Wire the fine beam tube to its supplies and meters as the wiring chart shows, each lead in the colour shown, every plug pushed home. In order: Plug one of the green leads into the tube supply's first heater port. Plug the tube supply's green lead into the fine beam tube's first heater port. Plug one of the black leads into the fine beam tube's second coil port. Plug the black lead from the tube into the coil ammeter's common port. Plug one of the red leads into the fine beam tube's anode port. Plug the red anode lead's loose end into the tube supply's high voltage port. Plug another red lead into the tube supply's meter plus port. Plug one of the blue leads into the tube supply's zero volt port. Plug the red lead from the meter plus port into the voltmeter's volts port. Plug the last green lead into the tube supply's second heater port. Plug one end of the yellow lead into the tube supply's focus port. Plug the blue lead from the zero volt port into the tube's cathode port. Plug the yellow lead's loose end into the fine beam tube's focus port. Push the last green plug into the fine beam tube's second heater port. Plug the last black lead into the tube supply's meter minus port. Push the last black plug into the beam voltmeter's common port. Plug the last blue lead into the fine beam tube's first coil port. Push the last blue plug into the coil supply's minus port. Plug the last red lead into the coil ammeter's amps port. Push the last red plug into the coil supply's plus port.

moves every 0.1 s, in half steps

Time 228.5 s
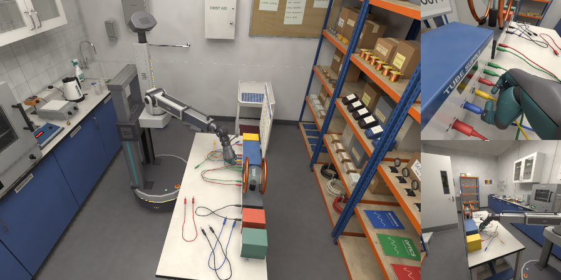C536 R546784571548586514490521403003t517533604i518564605m506536586r491532578l482532570e503734607

Rt500502500i501495499
Ri501495499
Rt500502500i500495499
Rt500502500i500495499
Rt500503500i500496499
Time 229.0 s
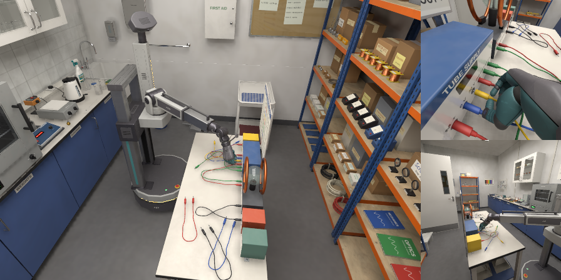C536 R546784571548586514490521403000t517535604i519558604m506536586r491532578l482532570e503734607

Rt500503500i501495499
Rt500500499i501495499
Rt501505497i501495497m501500499r500499498l501500499
Rt501512492i502489492m501498496r500499496l501499497
Rt502519488i503486488l502499496
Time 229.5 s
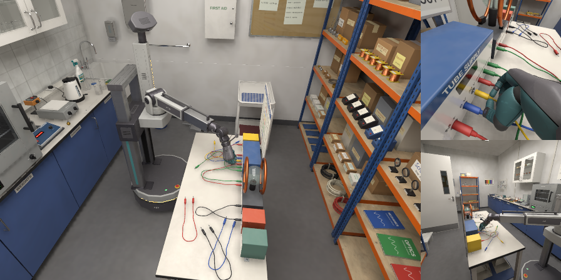C536 R546784571548586514490521403000t517536605i520555603m506536585r491531577l482532569e503734607

Rm500498496r500499496l502499496
R507500500i503485488m500498496r500499496l502500496
R512502500m500498496r500499496l501499496
R514500500m500499496r500499496l501499496
R519500500m500499496r500499496l501499496
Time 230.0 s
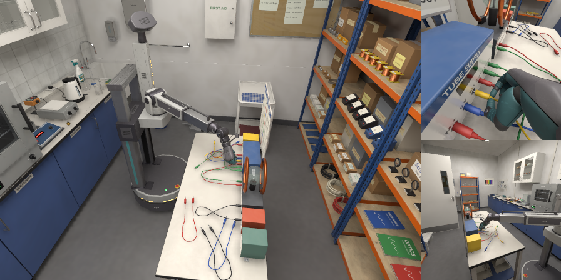C536 R547784570548587514490521403000t516538605i520554603m507533580r492530572l483530563e504734607

R522502500m500499496r500499496
R523502502m500499496r500499496l501500498
Rm500499496r500499496l500501498
hold
Rm500500497r500500496l500501499
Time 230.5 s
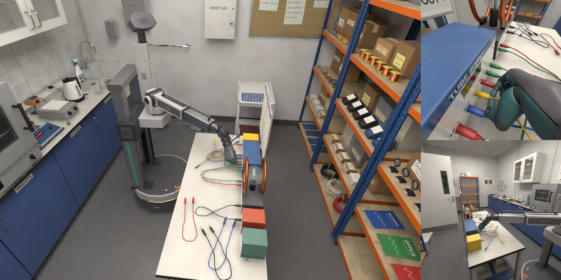C536 R548784570548587513489521403000t515538604i520554602m507532574r492528567l483530558e505734607

hold
hold
R507502503t505514490i503488491r500500499l500500501
R500502504t504506496i501498497m500501506r500500503l500500505
R498502504t502495499i498509502m500501507r499502509l500501512
R499498503t501491500i498513503m499504512l499501509
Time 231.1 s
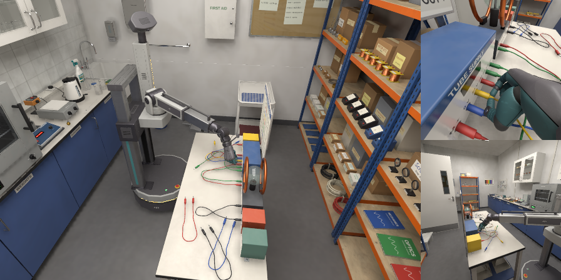C536 R548784570548586513490521403000t516538604i520555602m507532574r492528567l483531559e504734607

R494484502498500501500t500489502i497514504m499504511
R487472501496500500500t501492503i498512503m499504509r500501503l500501502
R475464502484500501500t500497500i499505501r500501503l500501502
R467464504472500504500i500500499m500500501l500501502
R471474507473500503500t500501498i500498499l500501504
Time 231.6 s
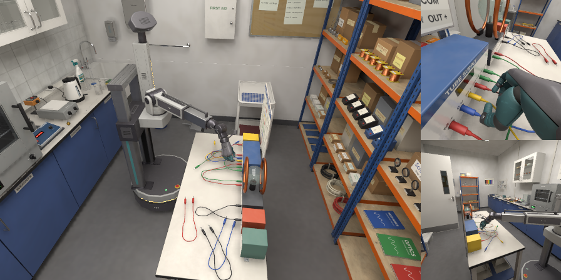C536 R542777570547588503490509401011t517528605i517570606m506537588r491531577l482532568e499730613

R482486505482500502500
R493496500491500501500i500499500
Ri500499500l500500501
hold
hold
